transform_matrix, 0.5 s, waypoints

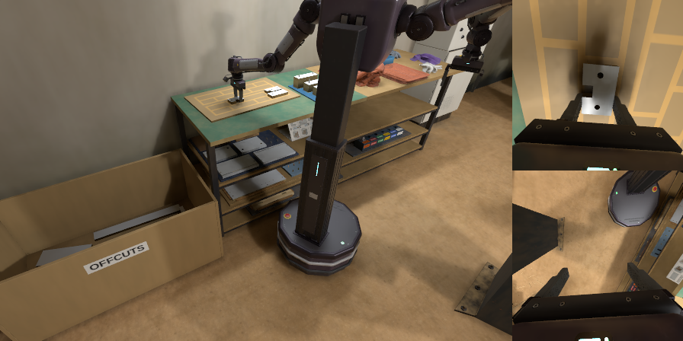R 301 -412 1138, 0 0 -100, 0 100 0, 110. L 110 703 869, 0 0 -100, 37 93 0, 54. Base. Camera -1261 -409 1635, 65 46 -61, 58 -82 0
right matrix: -1.000 0.000 -0.003 0.301 0.000 1.000 0.001 -0.412 0.003 0.001 -1.000 1.138; gripper: 0.110
left matrix: -0.928 0.372 0.001 0.110 0.372 0.928 0.004 0.703 0.000 0.004 -1.000 0.869; gripper: 0.054
base: 0.000 0.000 0.000

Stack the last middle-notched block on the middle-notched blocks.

right matrix: -1.000 0.000 -0.002 0.301 0.000 1.000 0.001 -0.412 0.002 0.001 -1.000 1.137
left matrix: -0.968 0.250 0.001 0.126 0.250 0.968 0.005 0.703 0.001 0.005 -1.000 0.906; gripper: 0.044
